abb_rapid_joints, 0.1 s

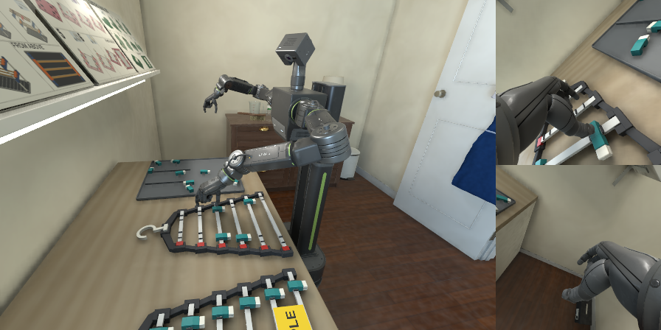R joints 144 93 -128 124 70 -79 47, 441 -402 223, 0 0 -100, 96 -26 0, 36, tips 13 6 105, 12 72 106, 5 36 62, -8 34 56, -18 33 50. L joints 95 80 -120 118 34 -41 69, 495 351 47, 14 1 -99, -99 -3 -14, 36, tips 13 -6 104, 12 -72 105, 5 -37 62, -9 -34 55, -18 -33 50. Torso joints 690. Base. Camera 500 1042 523, -19 -89 -42, -98 20 4
T_ROB_R: MoveAbsJ [143.9,92.8,-128.4,123.9,69.7,-78.5,47.5], vmax, fine, tool0;
T_ROB_R: g_MoveTo 35.6;
T_ROB_R: Set_thumb [12.7,6.0,104.6];
T_ROB_R: Set_index [12.5,72.2,105.6];
T_ROB_R: Set_middle [5.2,36.2,62.0];
T_ROB_R: Set_ring [-8.1,33.7,55.5];
T_ROB_R: Set_little [-17.7,33.2,49.8];
T_ROB_L: MoveAbsJ [95.5,80.2,-119.7,117.8,33.6,-40.9,68.9], vmax, fine, tool0;
T_ROB_L: g_MoveTo 35.9;
T_ROB_L: Set_thumb [13.0,-5.9,104.4];
T_ROB_L: Set_index [12.5,-72.2,105.3];
T_ROB_L: Set_middle [5.1,-36.7,62.2];
T_ROB_L: Set_ring [-8.5,-34.2,55.3];
T_ROB_L: Set_little [-18.1,-32.6,50.0];
Set_torso [690.1];
Set_base [0.0,0.0,0.0];

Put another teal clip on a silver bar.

T_ROB_R: MoveAbsJ [143.9,92.8,-128.4,124.0,69.7,-78.5,47.5], vmax, fine, tool0;
T_ROB_R: g_MoveTo 36.0;
T_ROB_R: Set_thumb [12.8,5.9,104.9];
T_ROB_R: Set_index [12.5,72.4,105.6];
T_ROB_R: Set_middle [5.2,36.2,62.1];
T_ROB_R: Set_ring [-8.1,33.8,55.6];
T_ROB_R: Set_little [-18.3,33.1,49.0];
T_ROB_L: MoveAbsJ [95.8,80.0,-119.4,118.3,34.0,-41.8,68.8], vmax, fine, tool0;
T_ROB_L: g_MoveTo 37.0;
T_ROB_L: Set_thumb [13.1,-6.1,104.4];
T_ROB_L: Set_index [12.5,-73.2,105.3];
T_ROB_L: Set_middle [5.1,-37.0,61.3];
T_ROB_L: Set_ring [-8.6,-34.2,54.7];
T_ROB_L: Set_little [-17.9,-32.6,50.0];
Set_base [0.0,0.1,0.0];
